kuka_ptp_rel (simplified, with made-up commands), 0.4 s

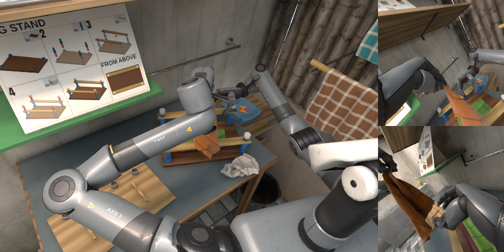R joints 64 20 -6 42 102 -101 -3, 625 -51 1072, -75 57 -34, 59 81 5, 36, tips 17 21 124, 26 73 125, 6 73 124, -15 73 121. L joints 67 70 -42 134 49 -65 70, 549 39 1242, 39 -30 -87, -84 27 -47, 0, tips 12 -47 122, 24 -50 124, 6 -54 128, -13 -48 121. Torso joints 660. Base. Camera -51 303 1730, 66 -23 -71, -27 -96 7

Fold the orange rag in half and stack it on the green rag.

R: PTP_REL {A1 -0.31, A2 -0.03, A3 0.03, A4 0.40, A5 0.09, A6 0.02, A7 0.33}
R: GRIP(36.5)
L: PTP_REL {A1 0.19, A2 0.53, A3 0.22, A4 -0.02, A5 1.76, A6 1.08, A7 -2.85}
